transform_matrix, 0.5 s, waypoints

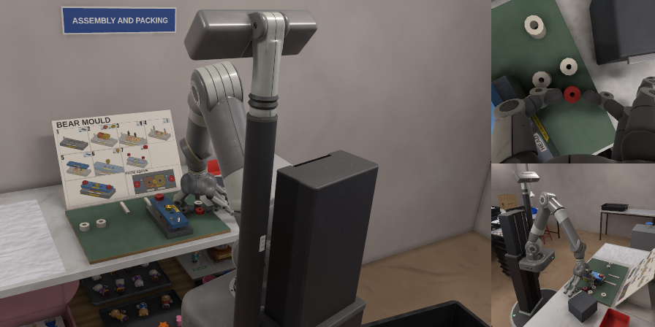R 543 -187 20, 23 -26 -94, -65 -76 5, 35, tips 0 -30 158, 30 122 160, 0 28 160, -30 124 157. Base. Camera -639 730 812, 67 -63 -38, -66 -75 6
matrix: 0.723 -0.652 0.229 0.543 -0.601 -0.756 -0.259 -0.187 0.342 0.049 -0.938 0.020; gripper: 0.035; thumb: 0.000 -0.030 0.158; index: 0.030 0.122 0.160; middle: 0.000 0.028 0.160; ring: -0.030 0.124 0.157
base: 0.000 0.000 0.000

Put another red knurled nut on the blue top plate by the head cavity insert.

matrix: 0.721 -0.652 0.234 0.542 -0.603 -0.757 -0.251 -0.186 0.341 0.040 -0.939 0.019; gripper: 0.026; thumb: 0.000 -0.027 0.158; index: 0.030 0.124 0.157; middle: 0.000 0.021 0.160
